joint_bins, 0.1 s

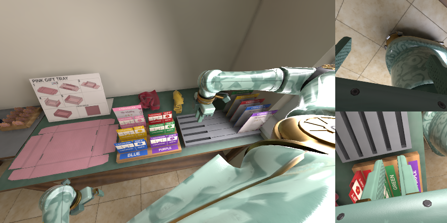R joints 70 83 -79 130 109 -97 9, 328 -356 1001, 1 1 -100, -93 37 0, 20. L joints 1 5 -1 95 41 -111 38, 346 264 736, 0 0 -100, 0 -100 0, 110. Torso joints 398. Base. Head -32 48. Camera 113 -42 1434, 57 -35 -74, -53 -85 0

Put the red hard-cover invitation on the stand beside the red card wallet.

126 140 129 122 131 133 108 46 128 128 128 128 128 128 128 255 128 128 128 128 128 128
